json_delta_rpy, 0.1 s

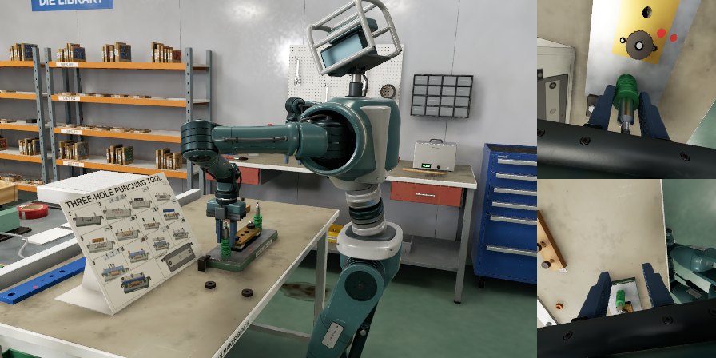R 309 -329 261, 0 1 -100, -100 -1 0, 42. L 373 126 82, 0 0 -100, -100 0 0, 31. Base. Camera -210 1334 561, 34 -92 -21, -94 -35 2

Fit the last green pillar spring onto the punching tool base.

{"left": {"position": {"x": -0.1, "y": -0.1, "z": -0.4}, "grip": 0.38}}
